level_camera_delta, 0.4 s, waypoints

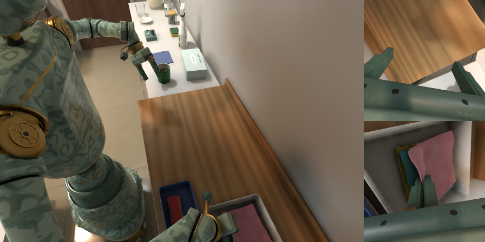R 151 721 155, 60 78 14, 76 -62 19, 4. L -144 587 763, 43 83 -37, -63 56 54, 107. Base. Camera 767, -1 77 64, 100 1 0

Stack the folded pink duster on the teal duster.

R497507499500500500515 L500500500 B500500500
